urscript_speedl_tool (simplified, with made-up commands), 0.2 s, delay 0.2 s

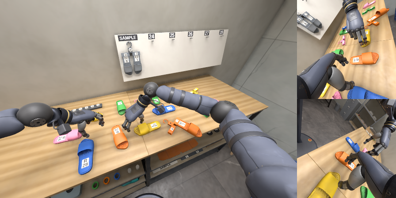R -74 459 324, -5 100 8, -82 0 -57, 66, tips 15 6 124, 24 87 125, 6 87 125, -10 40 66, -21 39 60. L -263 422 276, 4 100 -2, -52 0 -85, 60, tips 15 -9 124, 24 -85 125, 6 -84 125, -10 -40 66, -21 -39 60. Base. Head -6 40. Camera 543, 0 64 77, 100 0 0

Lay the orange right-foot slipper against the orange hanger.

right: speedl(in_tool([-0.090, 0.151, 0.042, -0.01, -0.02, 0.10]), a=5)
right: rq_move(79)
right: set_thumb([0.000, 0.000, 0.000])
right: set_index([0.000, 0.000, 0.000])
right: set_middle([0.000, 0.000, 0.000])
right: set_ring([0.000, 0.000, 0.000])
right: set_little([0.000, 0.000, 0.000])
left: speedl(in_tool([-0.113, 0.126, -0.020, 0.03, -0.07, -0.04]), a=5)
left: rq_move(94)
left: set_thumb([0.000, 0.000, 0.000])
left: set_index([0.000, 0.000, 0.000])
left: set_middle([0.000, 0.000, 0.000])
left: set_ring([0.000, 0.000, 0.000])
left: set_little([0.000, 0.000, 0.000])
set_base([0.000, 0.000, 0.00])
set_head([0.00, 0.00])
